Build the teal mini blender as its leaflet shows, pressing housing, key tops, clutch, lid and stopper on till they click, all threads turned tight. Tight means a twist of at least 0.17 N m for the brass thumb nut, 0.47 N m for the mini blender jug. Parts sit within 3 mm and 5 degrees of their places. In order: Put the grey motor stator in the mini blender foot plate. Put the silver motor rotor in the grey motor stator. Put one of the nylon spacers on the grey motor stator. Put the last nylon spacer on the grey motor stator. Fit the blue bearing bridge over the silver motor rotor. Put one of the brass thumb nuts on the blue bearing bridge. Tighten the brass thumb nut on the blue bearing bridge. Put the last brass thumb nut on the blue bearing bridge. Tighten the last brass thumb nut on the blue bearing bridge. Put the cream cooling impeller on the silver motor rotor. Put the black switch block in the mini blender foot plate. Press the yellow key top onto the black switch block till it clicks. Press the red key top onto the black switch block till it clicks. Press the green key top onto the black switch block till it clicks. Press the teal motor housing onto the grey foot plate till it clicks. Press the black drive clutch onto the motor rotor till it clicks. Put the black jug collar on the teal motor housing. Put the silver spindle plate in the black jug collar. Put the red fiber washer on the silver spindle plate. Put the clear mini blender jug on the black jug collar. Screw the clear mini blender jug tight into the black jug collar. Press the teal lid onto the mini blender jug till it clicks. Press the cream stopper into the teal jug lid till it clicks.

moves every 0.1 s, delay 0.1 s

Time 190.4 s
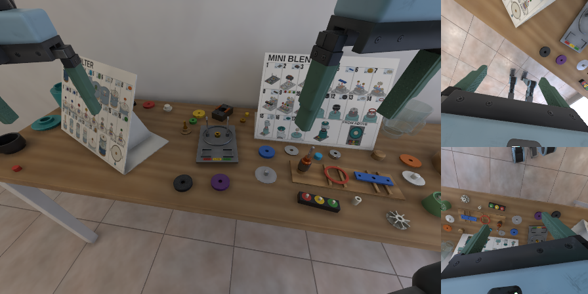C544 R541533296500600500402500479110e612505286 L435538309500600501598500522110e390505250 E488543

hold
R500498500e498504505 L500497500e499503502
R500492499e494509513 L500491499e498507507
R500485499e491508516 L500485500e499506509
R500479500e491498511 L500479500501500500500e501500509
R500474500e494486504 L501473500e504495508
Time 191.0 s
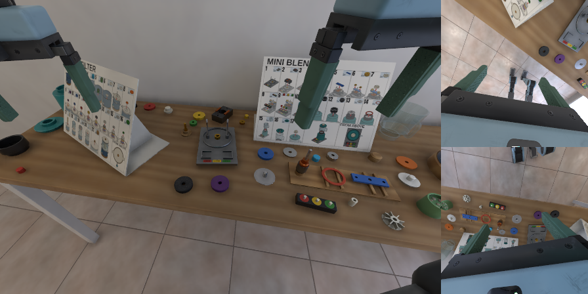C544 R541532297500600500402500479110e609512292 L435537310500600501598499522110e389511254 E488543

R500474499501500500500e497479498 L501473499e505491507
R500478499e499479497 L501478500e504490505
R500480500e500479497 L500481500e503488503
R500479501e500478497 L500479501e503484501
R500478500e500478497 L500478500e503481499
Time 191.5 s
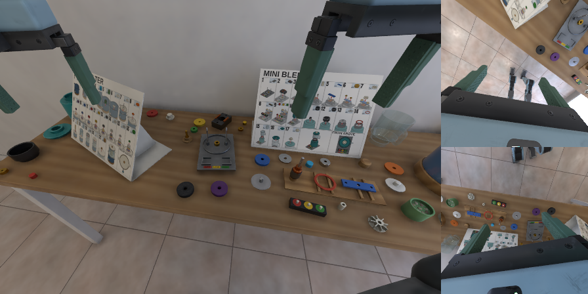C544 R540530300500600501402500479110e607512294 L434536313500600502597499522110e391517260 E488543

R500478500e500478497 L500479500e503479498
R500480500e500479497 L500480500e502479498
R500480501e500479497 L500481500e502479498
R500484501e501480497 L500484501e502481498
R500491501499500500500e501486498 L500491501499500500500e501487499
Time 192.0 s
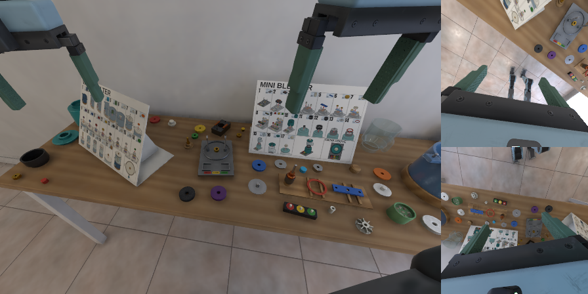C544 R539531303500600501402500479110e606514296 L433536316500600501598499522110e391519262 E488543

L500498501
hold
R500500500
hold
hold
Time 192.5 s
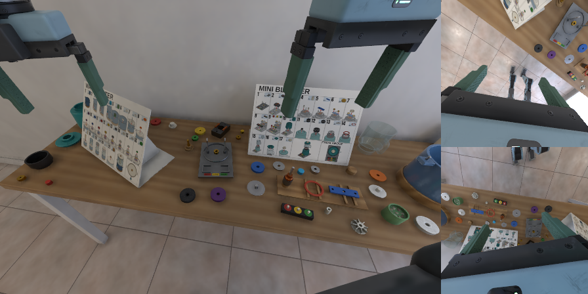C544 R539534305500600500402500479110e606514297 L433539318500600500598500522110e391519263 E488543

R503504505500501500460e504499497 L497502498500495500500e496496494
R506510511500503500460e510498493 L493507496500488500500e492493489
R512518520500507500460e516499489 L488512492500479500500e486489481
R517524528500510500473e517507491 L485515489500471500500e483487476
R520529533500511500500e516515495 L482518488500466500500e482493477
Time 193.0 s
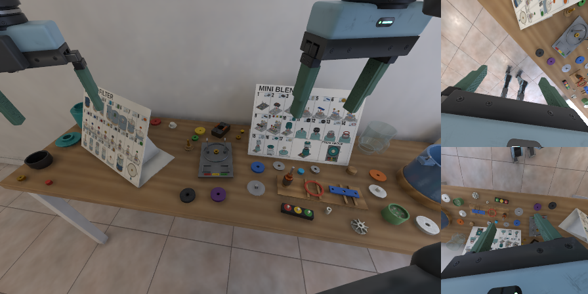C544 R543539311500600500401500486074e610514294 L430543315500600500590500544110e388516259 E488543

R521531535500511500500 L481519488500465500500e482502480
R521532536501511500500 L481520488500465500500e482507482
R521532535501512500500 L481520488500465500500e483508482
R520530533501511500500 L482519487500465500500
R519528531500510500500 L482519487500464500500
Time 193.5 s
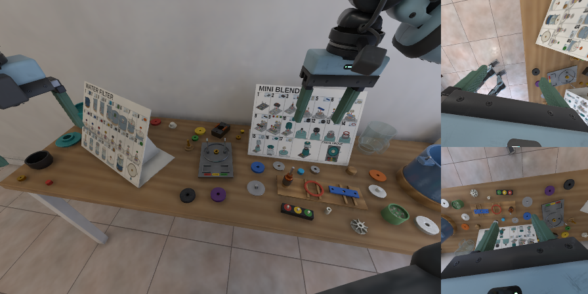C544 R555558331500600500400500509069e618524293 L419554308500600501539499592110e377518246 E488543

R514521524500508500500 L482519487500464500500
R509513515501505500500 L481520488500465500500
R504506507501502500500 L481520488500465500500
L481519487499465500500e488507480
L482519487500464500500e490507482
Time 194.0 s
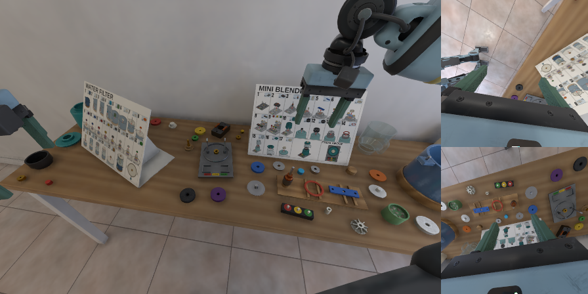C544 R560565338500600500401500517069e619528293 L409565301500600500474500597110e370523236 E488543

L482519487500464500500e490508481
L482520488500466500500
L483518489500468500500
L487513491500475500500
L492508494500484500500
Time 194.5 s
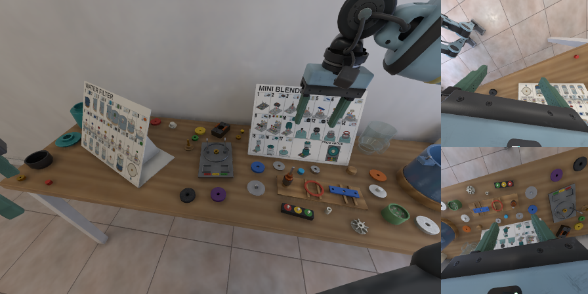C544 R560564338500600500401500517069e619528293 L400574295500600500425500566110e365528227 E488543

L496504498500492500500
hold
L500500500
hold
hold
B502502500
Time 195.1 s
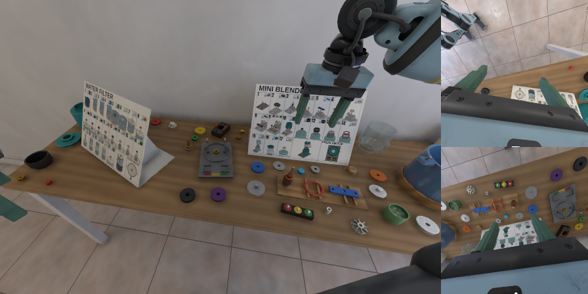C544 R559564338500600500401500517069e619528293 L399576294500600500420500560110e364528226 E488543

B506506500
B511511499
B516515499
B520519498
B524523498
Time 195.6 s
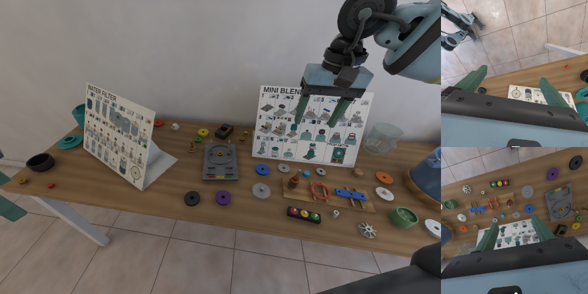C544 R559564338500600500401500517069e618528293 L399575294500600501420500560110e364528226 E488543

B527526498
B530529498
B533532498
B536534497
B537536497
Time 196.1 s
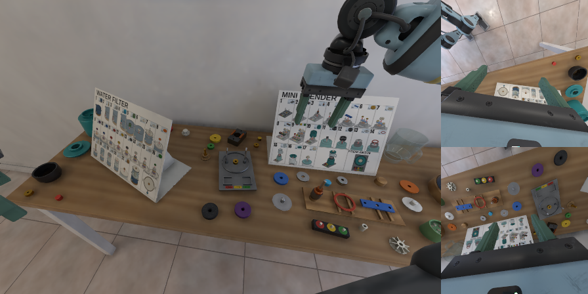C544 R559564338500600500401500517069e619528293 L399575294500600501420500560110e364528226 E488543

B538537497
B539538498
B540538497
B540538497
B539538497
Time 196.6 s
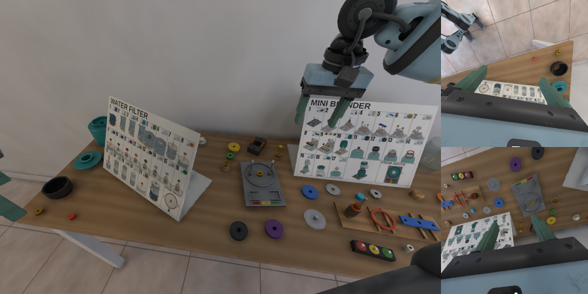C544 R559564338500600500401500517069e621528292 L399576294500600500420500560110e367528224 E488543

B538536498
B536534498
B533532497
B530529497
B527526498
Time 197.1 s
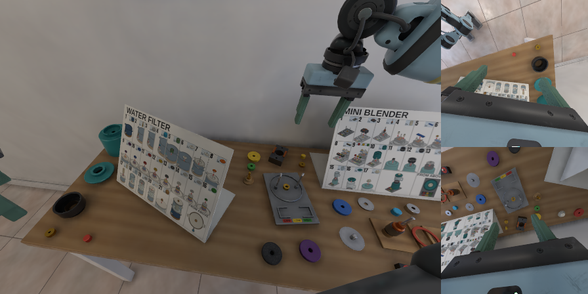C544 R560564338500600500401500517069e621528292 L399576294500600500420500560110e366528224 E488543

B524523499
B520519499
B516515499
B511511499
B507507499
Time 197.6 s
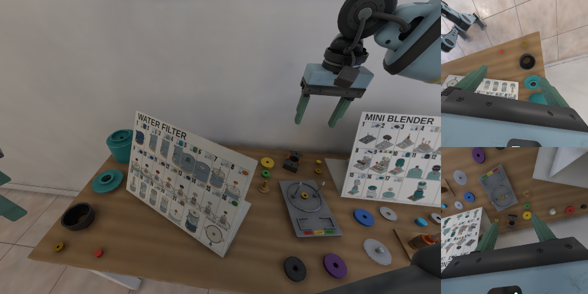C544 R560564338500600500401500517069e619528293 L399576294500600500420500560110e365528226 E488543

hold
hold
hold
hold
hold
